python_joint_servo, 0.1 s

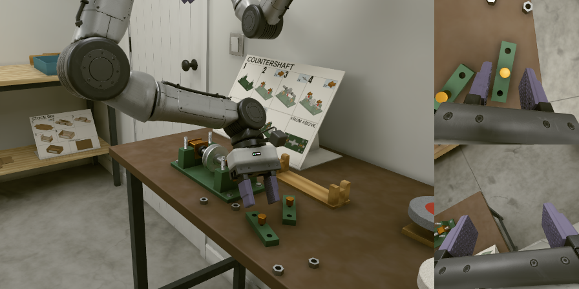R joints 35 1 8 94 48 -108 127, 593 -162 454, 25 72 -64, 94 -34 -1, 94. L joints -7 28 -93 101 28 -83 71, -142 114 69, -59 18 -79, 29 96 0, 42. Torso joints 753. Base. Camera -651 594 437, 76 -55 -34, -58 -81 2
right.servo_j([0.614, 0.013, 0.133, 1.648, 0.833, -1.887, 2.224])
right.gripper.move(0.094)
left.servo_j([-0.127, 0.492, -1.629, 1.757, 0.488, -1.456, 1.236])
left.gripper.move(0.042)
torso.move(0.753)
base.move(0.000, 0.000, 0.000)

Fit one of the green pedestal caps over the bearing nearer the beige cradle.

left.servo_j([-0.124, 0.485, -1.642, 1.747, 0.483, -1.465, 1.217])
